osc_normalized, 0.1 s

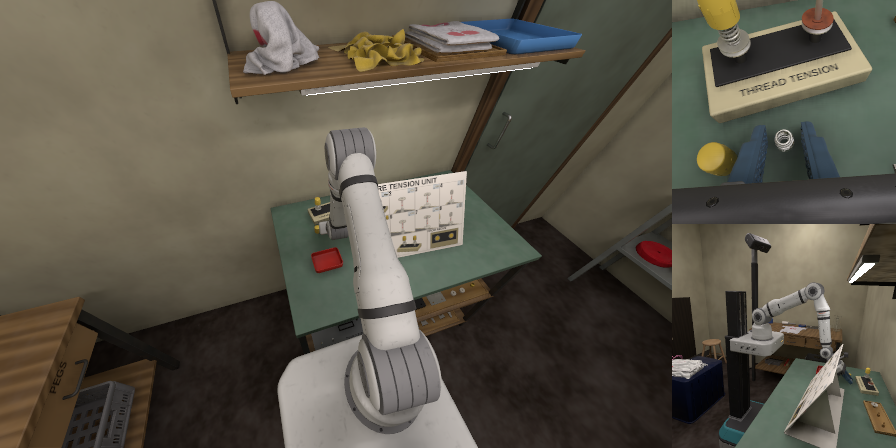R 682 -67 18, 72 -8 -69, -11 -99 0, 30. Base. Head -18 48. Camera -1 126 809, 64 -21 -74, -31 -95 0

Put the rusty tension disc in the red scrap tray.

[-0.039, 0.007, 0.072, 0.000, 0.000, 0.000, 0.45, 0.000, 0.000, 0.000, 0.000, 0.000]
